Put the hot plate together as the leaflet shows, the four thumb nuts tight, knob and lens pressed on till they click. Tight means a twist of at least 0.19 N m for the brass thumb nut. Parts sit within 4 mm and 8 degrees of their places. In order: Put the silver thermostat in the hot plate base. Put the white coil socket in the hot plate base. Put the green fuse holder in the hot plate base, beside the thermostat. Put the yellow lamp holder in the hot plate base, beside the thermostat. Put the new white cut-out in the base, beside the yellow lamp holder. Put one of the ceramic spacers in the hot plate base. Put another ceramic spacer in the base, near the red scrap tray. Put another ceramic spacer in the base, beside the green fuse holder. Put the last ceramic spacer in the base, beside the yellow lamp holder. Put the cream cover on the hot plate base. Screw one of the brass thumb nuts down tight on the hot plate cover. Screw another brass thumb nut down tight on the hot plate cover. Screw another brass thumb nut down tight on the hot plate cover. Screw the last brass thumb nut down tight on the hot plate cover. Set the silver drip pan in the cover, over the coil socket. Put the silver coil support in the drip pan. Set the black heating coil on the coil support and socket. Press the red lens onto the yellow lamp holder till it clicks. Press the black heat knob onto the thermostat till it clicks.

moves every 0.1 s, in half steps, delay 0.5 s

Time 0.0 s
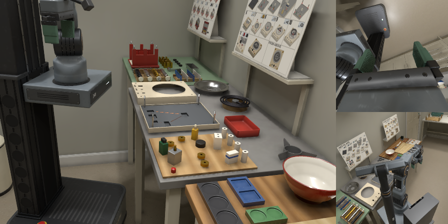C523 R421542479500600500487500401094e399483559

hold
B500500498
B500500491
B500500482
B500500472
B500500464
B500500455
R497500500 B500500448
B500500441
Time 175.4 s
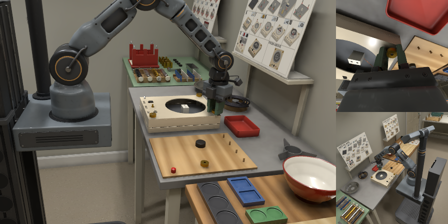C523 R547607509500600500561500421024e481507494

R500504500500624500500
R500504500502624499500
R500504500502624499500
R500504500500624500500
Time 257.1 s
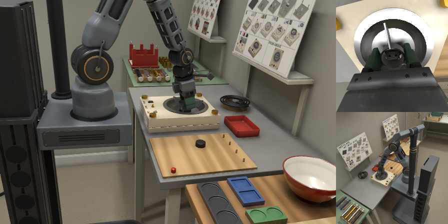C523 R523610526521598505525500403055e472490502

R500502500500500500509
hold
hold
hold
hold
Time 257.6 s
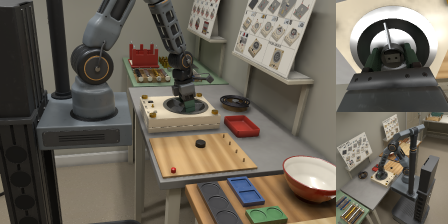C523 R523612526521598505525500403055e474492503

hold
hold
R500476500
R503452500500498503500
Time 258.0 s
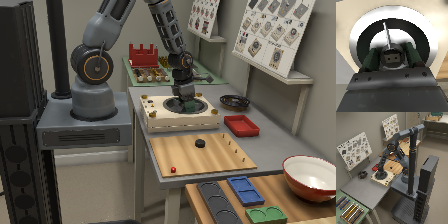C523 R523612526521598505525500403064e474492503

R514444510497484507500
R529450521495464511484
R542468529493446517500
R546486531488434521500
R550498533483430521500
R550502533481428518500
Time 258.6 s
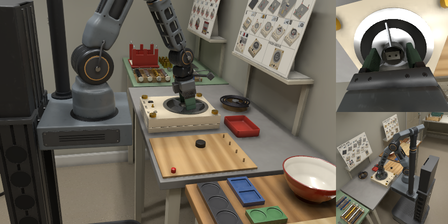C523 R523607526520598505525500403064e471490501

R551502530480428514500
R552500529479428512500
R552500529477430509500
R553500531476430507500
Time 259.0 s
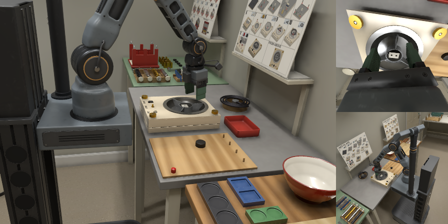C523 R531600531507600504557500418064e474492502

R555500530475428503500
R557500529474428498500
R558500530475430496500
R559500532475430493500
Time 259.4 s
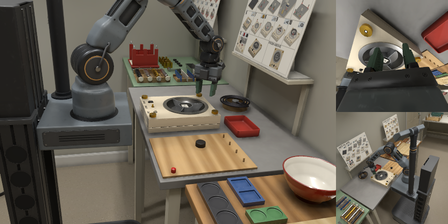C523 R542600538496599490591500458048e485501510

R563504534476430490500
R563510534479436488500
R547524528488458489500
R527536518497482495500
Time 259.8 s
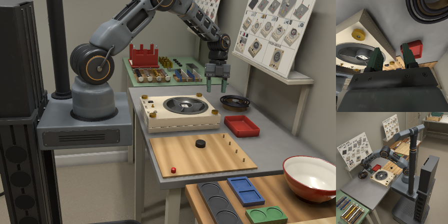C523 R553599544503596471600500509048e491510518

R512536506
R504526499
hold
hold
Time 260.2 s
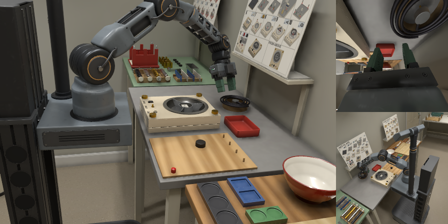C523 R566600551525589462583500556048e494519525

R500500500
hold
hold
R501516502499498498500
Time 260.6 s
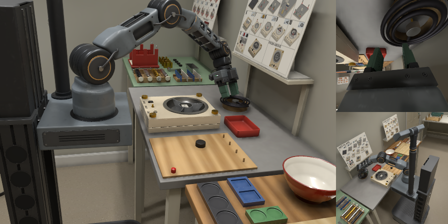C523 R570607554530588462578500562048e496524527

R501530502
R501536502
R501528502
R500518500
hold
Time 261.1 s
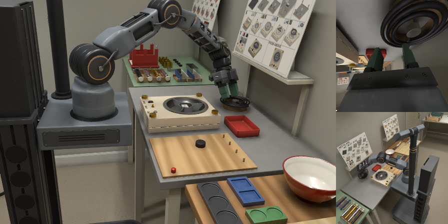C523 R570607554530588462578500562048e496524527

hold
R499498498500500500460
R500498500500500500460
R500500500500500500460
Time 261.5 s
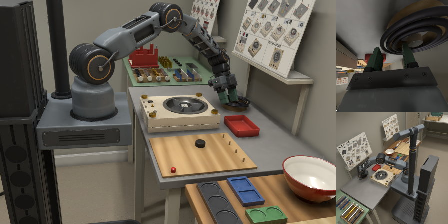C523 R570614554531587462578499563048e498528529

hold
R500500500500500500460
R500500500500500500490
R500500500500500500490
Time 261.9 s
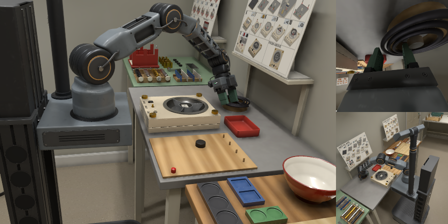C523 R570614554531587462578499563048e498528529

R500500500500500500490
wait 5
R500492500
R500482500
R499462498
R492446496
R471430483502506499500
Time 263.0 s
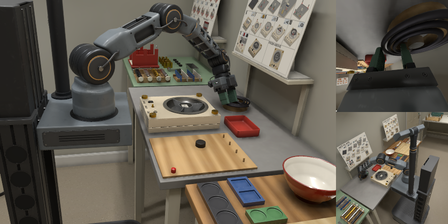C523 R570614554531587462578499563040e498528529

R445426470500512500500
R424442458500518500500
R410464451500520500500
R403484446500522500500
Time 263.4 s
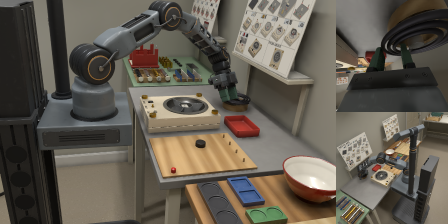C523 R570609554531587462578500563040e497526528

R401492445500522500500
R401498445500522500500
R401498445500522500500
R399500443500522500500
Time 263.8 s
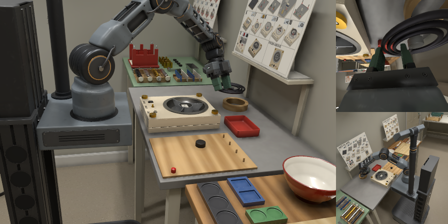C523 R558597547528587460583499555040e489512523

R401500445500522500500
R404498447498520501500
R411500453498518501500
R432506462500514500500
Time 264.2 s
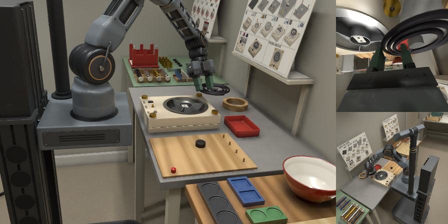C523 R537595535522587456591498542040e478499516

R454510473
R476514487
R490516497
R498512501
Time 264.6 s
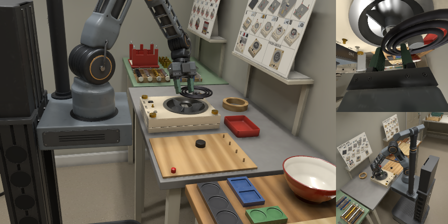C523 R517595524515587453596499529040e468491510

hold
hold
hold
hold
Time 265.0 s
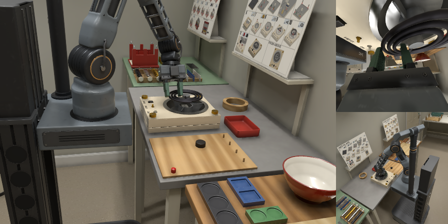C523 R508598519513587453597499524040e464489507

R502504499500502500500
R503510500
R503512500
R501510502
R500510500
R500508500
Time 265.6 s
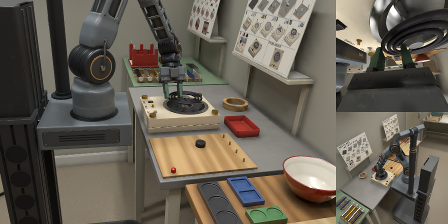C523 R508599520513587453597499524040e465489508

hold
hold
R500500500
hold
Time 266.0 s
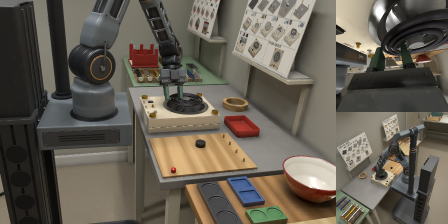C523 R509601520512587452597499523040e466491509

hold
hold
R500506500
R500516500501500502514
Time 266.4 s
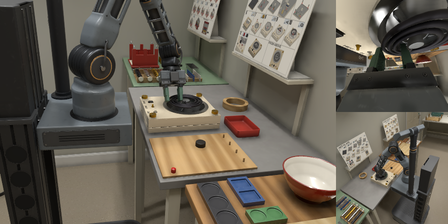C523 R509603520512587453597499523040e467491510

R500514500501500502508
hold
hold
hold
hold
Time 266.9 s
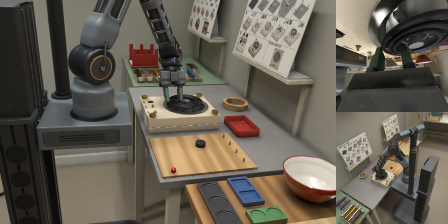C523 R509603520512587453597499523040e467491510

hold
hold
hold
hold
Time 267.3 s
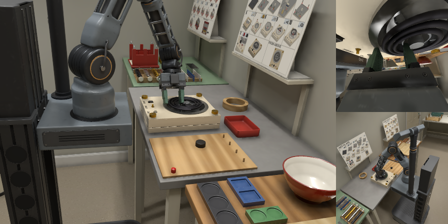C523 R509605520512587453597500523054e469492511

R500492500
R500484500
R500480500
R500484500
R502490499
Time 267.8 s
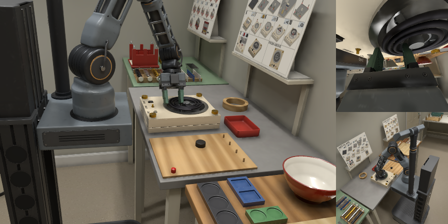C523 R509605520512587453597500523048e469492511

hold
R500500500
hold
B499500500
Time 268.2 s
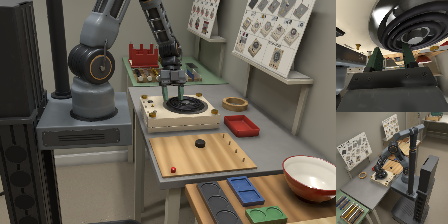C523 R509602520512588453597500523048e467491509

B490500500
B477500500
B466500500
B465500500
B475500500
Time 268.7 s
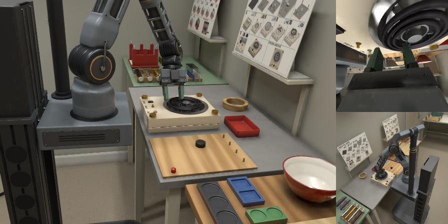C523 R509601520512587453597500523048e466490509

hold
hold
hold
hold
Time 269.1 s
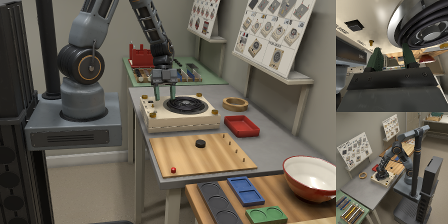C523 R498601518512587453597500523048e458490507

hold
hold
hold
hold
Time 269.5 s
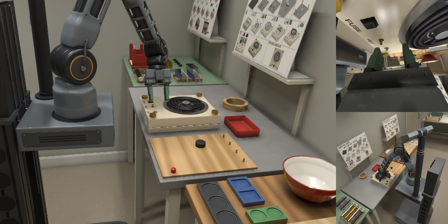C523 R495601517512587453597500523048e452490506

R502482489500502500480
R503468476503508500500
R504470451508520501500
R508484431511530502500
R508494424511534502500
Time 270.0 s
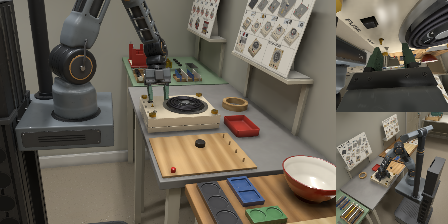C523 R494601517512587453597500523048e452490506

R507498427512536499500
R508500428512536499500
R508500428512536499500
R508500428513536498500
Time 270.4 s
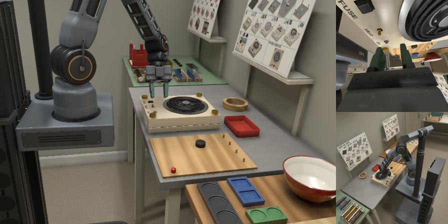C523 R495597512508589455599499517034e449488500

R508500428512536496500
R508500428511536495500
R508500428511536495500
R508500428511534495500
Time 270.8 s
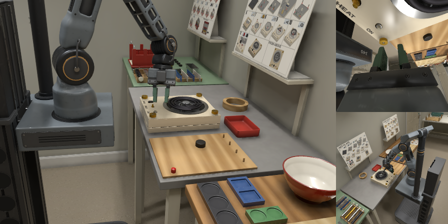C523 R496596496497593463600500491028e448486492

R511500429511534495500
R511500429510536493500
R511500429509536491500
R510500427509536491500
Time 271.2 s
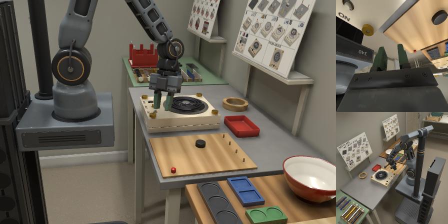C523 R498596481490596473594500465028e448485486

R511502429509536491500
R511502429508536490500
R511502429508536490500
R510504424506536491500
